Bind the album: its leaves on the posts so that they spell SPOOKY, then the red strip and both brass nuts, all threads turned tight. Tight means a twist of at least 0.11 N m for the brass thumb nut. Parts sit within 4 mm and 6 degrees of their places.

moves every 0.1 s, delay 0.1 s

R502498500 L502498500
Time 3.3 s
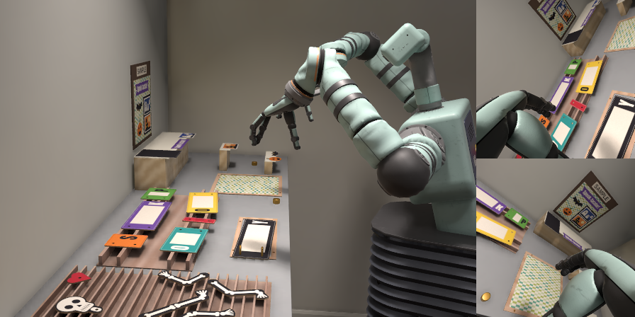C515 R544565623500600500411500546080t513490603i518589604m503590605e606515675 L524566534501600500589500455080t513510603i518411604m503410605e578564473

R502496500 L502496500
R503490500500500501500e504490496 L503490500e502490499
R503483500e507480494 L503483500500500501500e505481498
R504477499e508475493 L504477499e506474497
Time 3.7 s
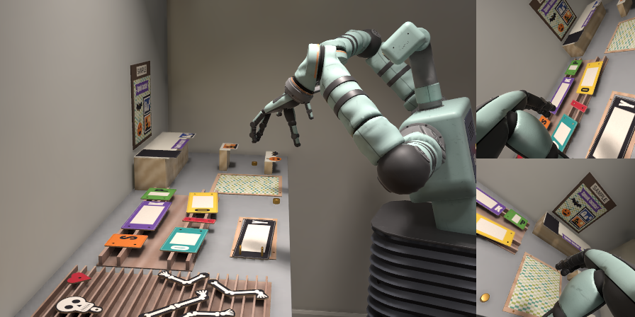C515 R544562623499600500411499546080t513490603i518589604m503590605e607513675 L524563534501600500589500455080t513510603i518411604m503410605e579562473

R504474499e508474492 L504473499e505471498
R502473501e507476493 L502473500e503470499
R500476502500500500500e506478494 L501475501e503472499
R500480502e505480494 L500479502e504475498
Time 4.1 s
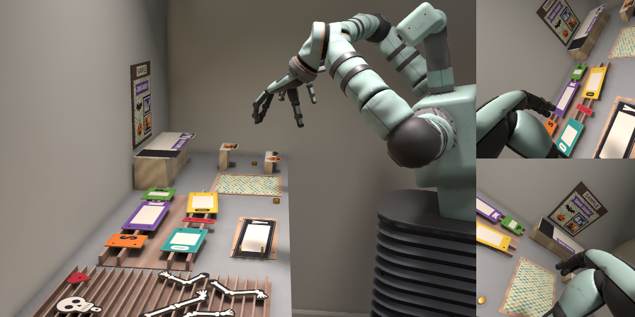C515 R546551622499600500411499546080t513490603i518589604m503590605e612501672 L525552534500600500589500455080t513510603i518411604m503410605e581550472

R501482501e504481495 L501482501e504478498
R502482500e503481495 L502481501501500501500e504478498
R501480500e504480494 L502479501e504475498
R501479501e504480494 L502479500e503474499
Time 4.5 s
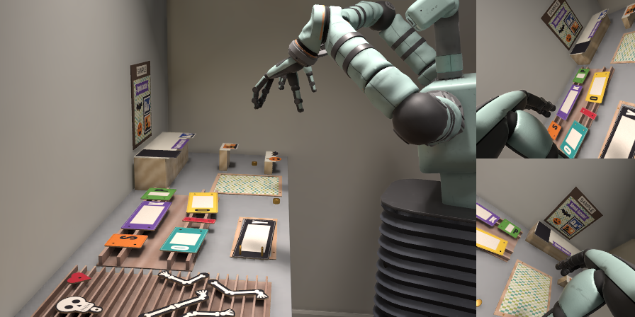C515 R545543622500600500411499546080t513490603i518589604m503590605e614491670 L525543534500600501589501455080t513510603i518411604m503410605e583539471

R501480501e503481495 L501480500e503475499
R501480501e503481495 L500479501500500500500e502474500
R501481501e503481495 L501480501e502475500
R501481501e503481495 L501480502e502476500
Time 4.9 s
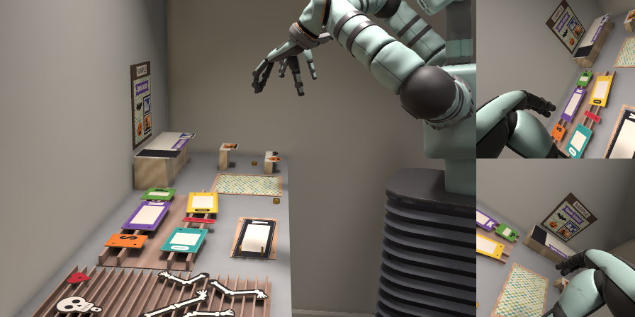C515 R545534622500600500411499546080t513490603i518589604m503590605e617482667 L525535534500600501589500455080t513510603i518411604m503410605e584528471

R501481501e503481495 L501480501500500500500e501476500
R500484501e501482495 L501483501e502477500
R500489501500500500500e500485496 L501488501499500500500e502481499
Re499493498 L501495501e500491500
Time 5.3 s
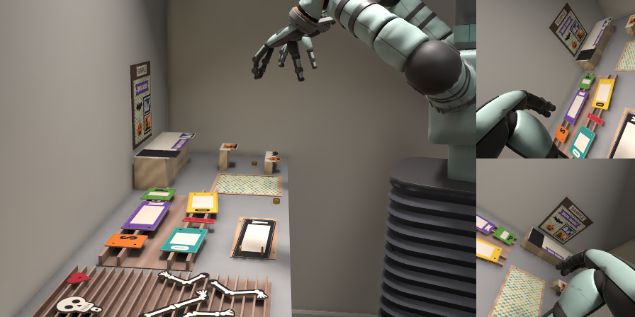C515 R544527623500600500411499546080t513490603i518589604m503590605e618473665 L525527534500600501589500455080t513510603i518411604m503410605e585517471

R501499501
hold
hold
hold
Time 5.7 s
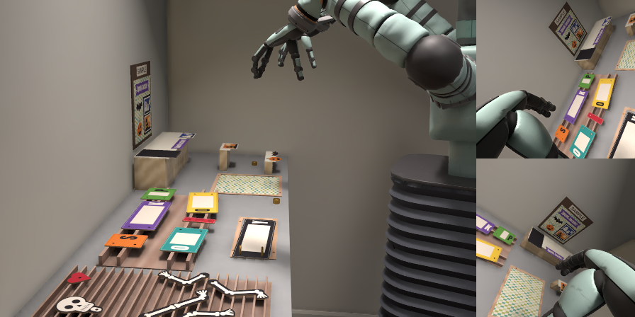C515 R544527623500600500411500546080t513490603i518589604m503590605e618472665 L524527534501600500589499455080t513510603i518411604m503410605e585515470

hold
B502504503
B506512507
B510521513
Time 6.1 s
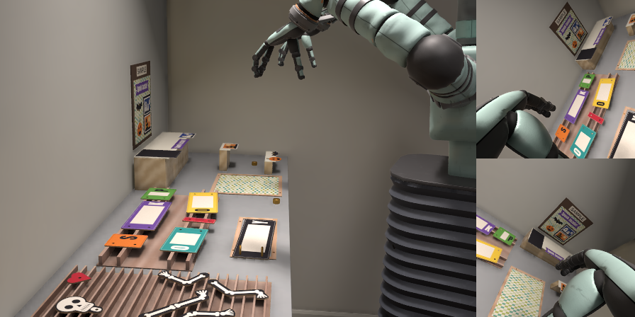C515 R543526621499600500411499545080t513490603i518589604m503590605e615471663 L524526532500600500590500456080t513510603i518411604m503410605e584515468

R496500497500500499500 B513529518
B517537523
B520544527
B523550531
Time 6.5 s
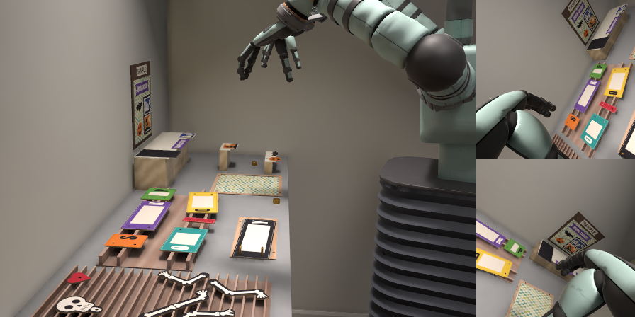C515 R526527602500600500408500539080t513490603i518589604m503590605e596472649 L513527512500600500592500462080t513510603i518411604m503410605e579515453

B524555534
B525558536
B527560537
B527561537
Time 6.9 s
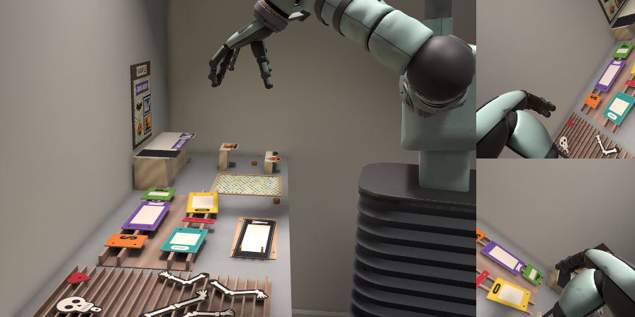C515 R507527574500600500404500530080t513490603i518589604m503590605e575472631 L502527483500600500596500471080t513510603i518411604m503410605e574515434

B526560537
B526558536
B525554534
B522549531
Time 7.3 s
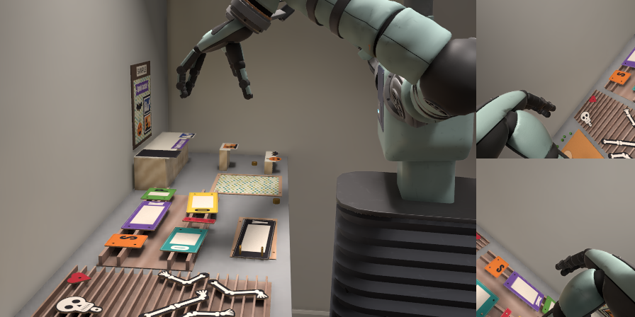C515 R485527533500600500402500517080t513490603i518589604m503590605e543471597 L492527443500600500599500483080t513510603i518411604m503410605e569515401

B520544527
B517537522
B513528518
B509520513
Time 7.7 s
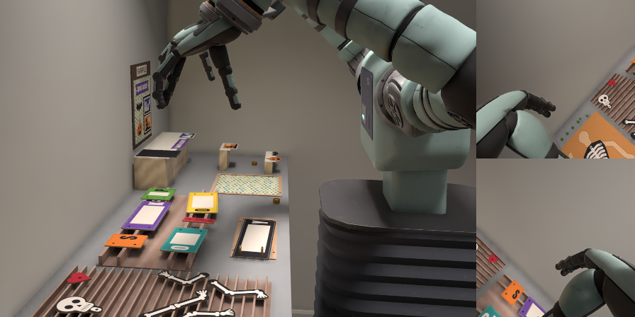C515 R475527509500600500401500510080t513490603i518589604m503590605e528471577 L488528420500600500600500490080t513510603i518411604m503410605e569515383

B505512507
hold
hold
hold
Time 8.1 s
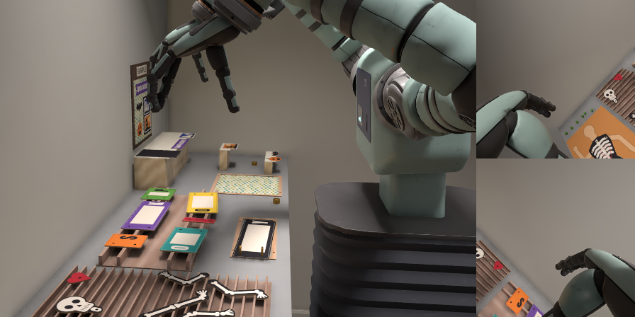C515 R473527506500600500400500509080t513490603i518589604m503590605e526471574 L488527416500600500600500492080t513510603i518411604m503410605e569515380

hold
hold
hold
hold
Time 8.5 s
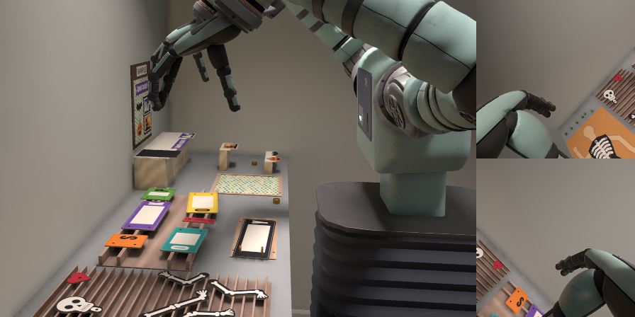C515 R473527506500600500400500509080t513490603i518589604m503590605e526472573 L488527416500600500600500492080t513510603i518411604m503410605e569515380

hold
L502497503
hold
hold
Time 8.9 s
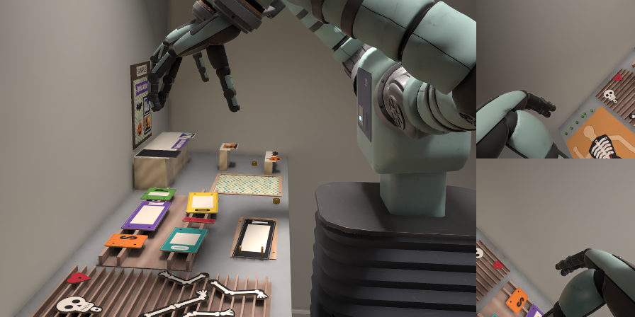C515 R474527506500600500400500509080t513490603i518589604m503590605e526471573 L488527417500600500600500492080t513510603i518411604m503410605e569515380

hold
Li501500500m501500500
Li502500500
Lm502500500
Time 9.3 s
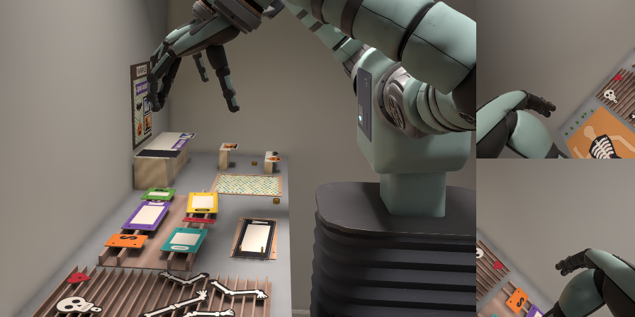C515 R473527506500600500400500509080t513490603i518589604m503590605e526471573 L488527416500600500600500492080t513510603i518411604m504410605e569515380

hold
hold
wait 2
L502499500
L502505496
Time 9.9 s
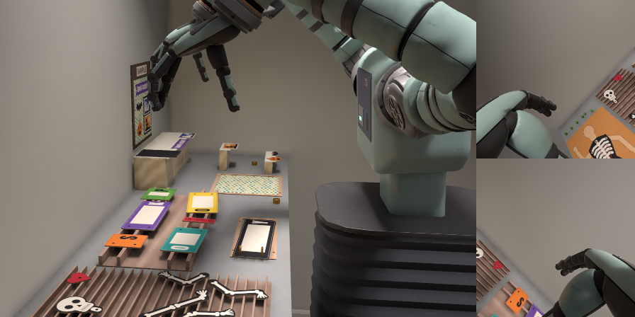C515 R473527506500600500400500509080t513490603i518589604m503590605e526471573 L488527416500600500600500492080t513510603i520411604m506410605e569515380

L502516488499499500500e503518497
L503531480499499499500e506535495
Re500500499 L502546478499500498500e506548497
L501560485500503497500e503560501
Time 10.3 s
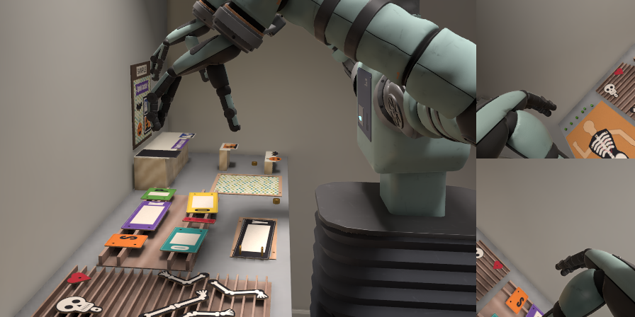C515 R474527506500600500400500509080t513490603i518589604m503590605e526471573 L489535411501600499600499493080t513510603i520411604m506410605e570524379

L500570499500506497500e500570508
L497573518500510498500e493574518
L494569538500514499500e486573527
L492560555501516500500e481568535
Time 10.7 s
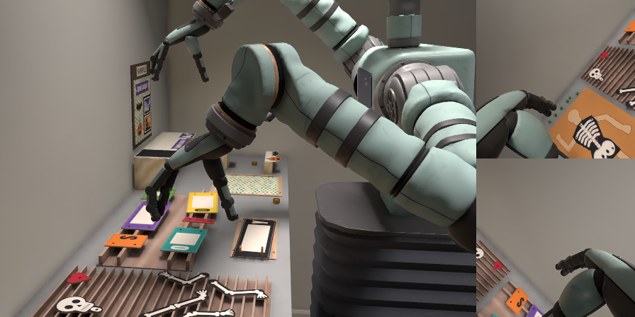C515 R474527506500600500400500509080t513490603i518589604m503590605e526471573 L488566410505600499598495483080t513510603i520411604m506410605e570553383

L492546563501517502500e479558539
L494531563501517503500e480546539
L496518554501514504500e483533534
L498508538501510503500e489520524
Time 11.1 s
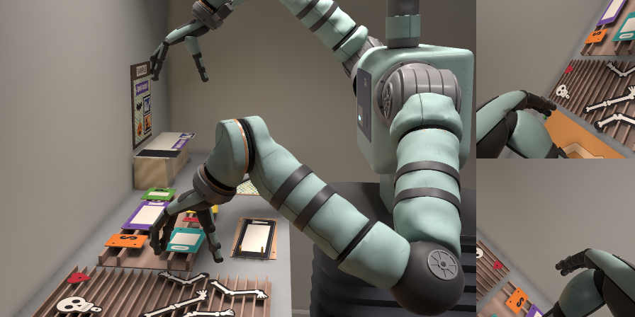C515 R473527506500600500400500509080t513490603i518589604m503590605e526471573 L484588436503600499591497459080t513510603i520411604m506410605e561579399

L500503519501505502500e495510513
Le499504505
hold
hold
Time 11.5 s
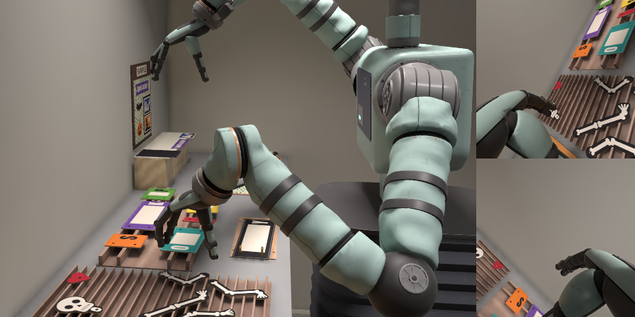C515 R474527506500600500400500509080t513490603i518589604m503590605e526471573 L483591446500600500587500450080t513510603i520411604m506410605e558585405

L501498501
Rt500499500i500501500
Rt500495498i500506497m500503498
Rt500488493i500514492m500510494
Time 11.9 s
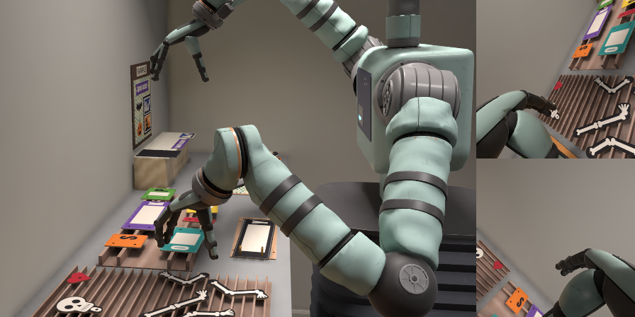C515 R473527506500600500400500509080t512488603i518590604m503590605e526471573 L483591446500600500587500450080t513510603i520411604m506410605e558585405

Rt499484490i500517489m500516490
Rt499485488i500516488m500517488
Ri500513490
Ri500508492m500506495
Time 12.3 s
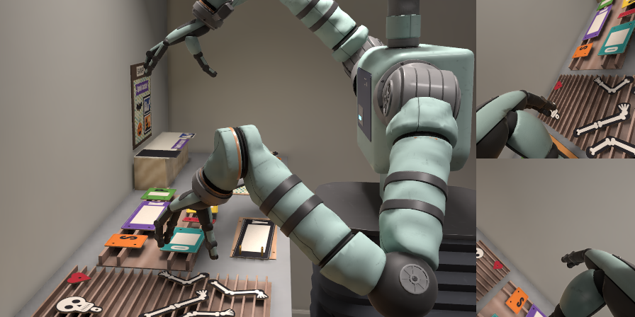C515 R474527506500600500400500509080t512471591i518608593m503608593e526471573 L483591446500600500587500450080t513510603i520411604m506410605e558585405

Rt501498498i500502497
hold
R501500501i500499500
R501504498496501498500
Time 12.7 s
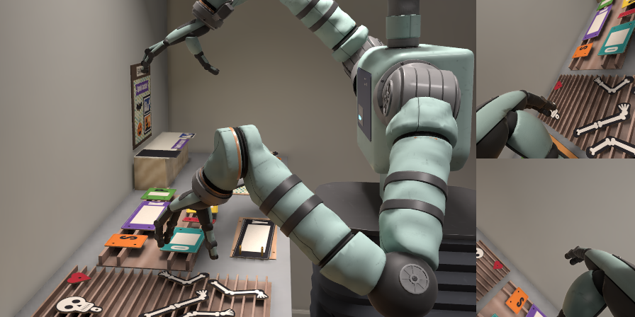C515 R473527506500600500400500509080t512469589i518610590m503611591e526471573 L483591446500600500587500450080t513510603i520411604m506410605e558585405

R501513492490502496500e492510502
R501523486484503492500e488515504
R502531480477505488500e483522506
R503535474469509484500e480529509
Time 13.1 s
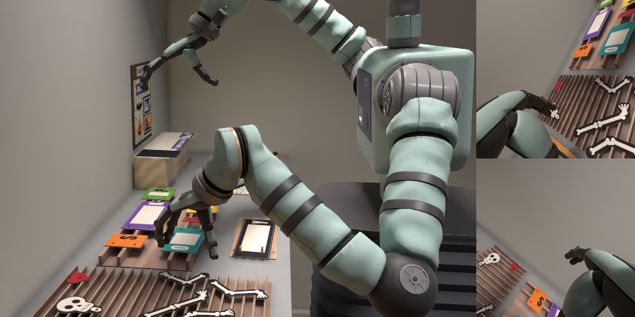C515 R474535500509598482401512512080t513469589i518610590m503611591e523475574 L483591446500600500587500450080t513510603i520411604m506410605e558585405

R506537469463514478500e479535511
R508535467458519472500e478542512
R508530467454524467500e479548514
R504523472452529462500e482552517
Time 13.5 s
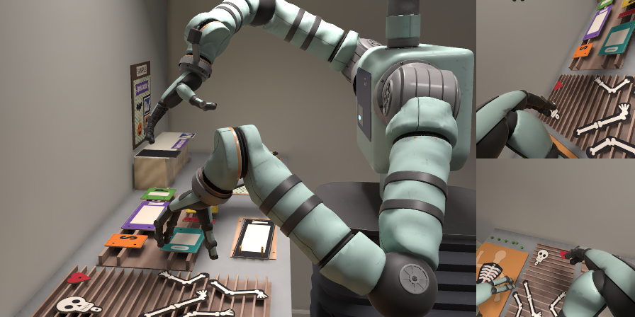C515 R477550484529563428418555515080t513469589i518610590m503611591e514490578 L483591446500600500587500450080t513510603i520411604m506410605e558585405

R497517480451533457500e486554517
R490514490452535454500
R483514501454536453500
R478517513455535453500
